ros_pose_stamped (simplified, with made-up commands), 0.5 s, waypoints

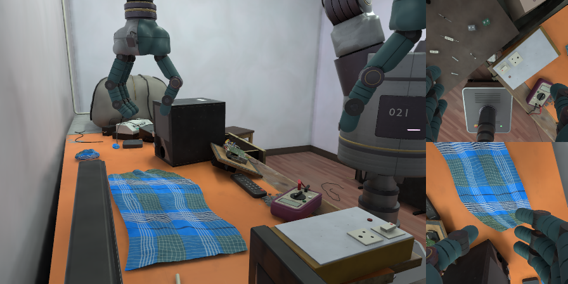R 541 -734 1001, -1 1 -100, 31 -95 -1, 69, tips 0 -51 232, 37 46 234, 0 46 234, -37 46 234. L 717 -98 1028, 0 0 -100, 0 -100 0, 202, tips 0 120 232, 37 -117 234, 0 -117 234, -37 -117 234. Camera 1294 -272 1117, -92 -32 -25, -33 94 0
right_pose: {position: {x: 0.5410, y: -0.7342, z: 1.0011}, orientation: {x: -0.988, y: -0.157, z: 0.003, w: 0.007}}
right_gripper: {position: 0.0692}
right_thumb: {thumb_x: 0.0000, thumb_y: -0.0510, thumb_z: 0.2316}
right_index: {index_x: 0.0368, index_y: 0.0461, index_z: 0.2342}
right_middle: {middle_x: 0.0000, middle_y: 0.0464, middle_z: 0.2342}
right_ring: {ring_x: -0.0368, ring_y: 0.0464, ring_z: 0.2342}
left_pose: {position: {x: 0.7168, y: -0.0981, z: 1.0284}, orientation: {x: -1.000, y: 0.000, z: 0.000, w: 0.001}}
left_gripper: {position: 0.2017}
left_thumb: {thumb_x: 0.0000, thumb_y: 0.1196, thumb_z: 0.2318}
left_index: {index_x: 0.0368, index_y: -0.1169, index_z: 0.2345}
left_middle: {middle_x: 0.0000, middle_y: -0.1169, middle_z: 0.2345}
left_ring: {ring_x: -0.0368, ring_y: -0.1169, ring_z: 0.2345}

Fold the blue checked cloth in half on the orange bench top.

right_pose: {position: {x: 0.5231, y: -0.7992, z: 0.9358}, orientation: {x: -0.988, y: 0.153, z: 0.001, w: 0.003}}
right_gripper: {position: 0.0707}
right_thumb: {thumb_x: 0.0000, thumb_y: -0.0511, thumb_z: 0.2317}
right_index: {index_x: 0.0369, index_y: 0.0479, index_z: 0.2342}
right_middle: {middle_x: 0.0000, middle_y: 0.0482, middle_z: 0.2342}
right_ring: {ring_x: -0.0369, ring_y: 0.0481, ring_z: 0.2342}
left_pose: {position: {x: 0.7168, y: -0.0980, z: 1.0284}, orientation: {x: -1.000, y: 0.000, z: 0.000, w: 0.000}}
